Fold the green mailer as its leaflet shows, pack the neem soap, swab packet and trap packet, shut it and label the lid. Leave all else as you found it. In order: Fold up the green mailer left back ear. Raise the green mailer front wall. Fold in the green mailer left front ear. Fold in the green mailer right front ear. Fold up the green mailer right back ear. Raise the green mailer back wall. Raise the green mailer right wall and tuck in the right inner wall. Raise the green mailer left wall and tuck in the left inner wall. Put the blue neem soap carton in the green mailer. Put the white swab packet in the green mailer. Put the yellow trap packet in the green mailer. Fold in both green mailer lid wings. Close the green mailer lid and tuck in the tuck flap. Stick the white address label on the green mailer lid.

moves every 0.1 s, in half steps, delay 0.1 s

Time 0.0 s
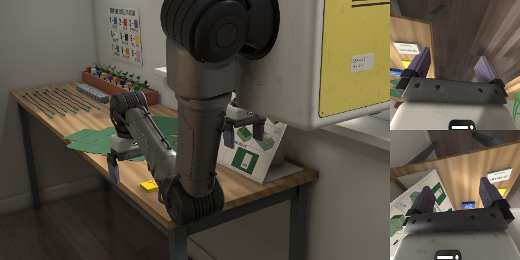C518 R535618578500600500415500447094e614577559 L461621529500600500416500446094e498602462

hold
R500496500 L500496500
R500482500e500482500 L500482500e500482500
R500464500e500464500 L500466500e500464500
R500450500e500452500 L501450502e500452500
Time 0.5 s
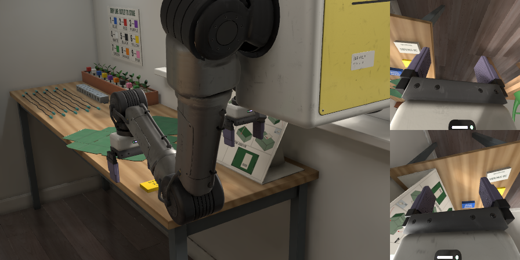C518 R535614578500600500415500447094e614574559 L461617529500600500416500446094e498598462

R500446500e501452502 L500446500e499454503
R500450500e499454503 L500448500e499456503
R500456500e500458500 L500456500e500458500
R500458500e500458500 L500458500e500458500
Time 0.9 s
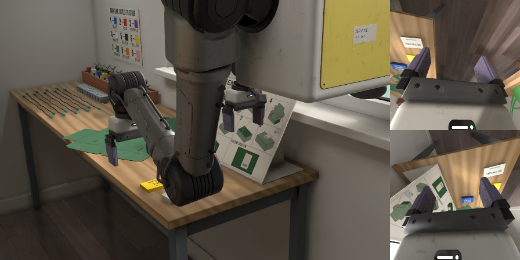C518 R535603578500600500415500447094e614564559 L461606529500600500416500446094e498589463

R500460500e499458498 L500462500e500458500
R500472500e499460496 L500472500e502458495
R500488500 L500486500
hold
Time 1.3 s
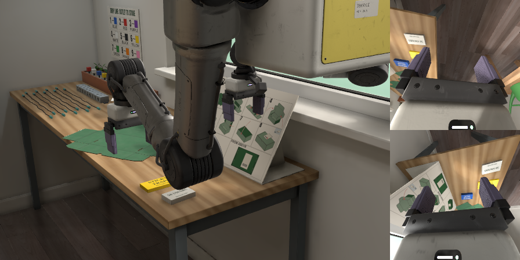C518 R535597578500600500415500447094e614557559 L461600529500600500415500447094e498581462

hold
L500498500
hold
R498500494500502500460 L496502495500500500460
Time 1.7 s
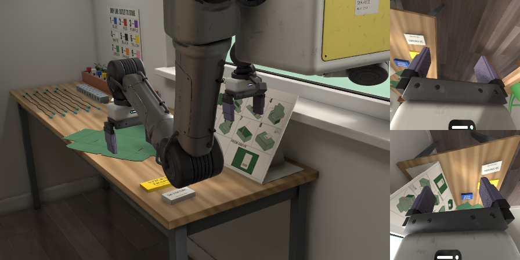C518 R535597578500600500415500447094e614557559 L461600529500600500416500446094e498581462

R488506470500506500460 L481508473500504500460
R478512440500512500460 L462516446500506500460
R466518408500518500500 L441526416500510500460
R461524391500524500460 L430532399500512500460
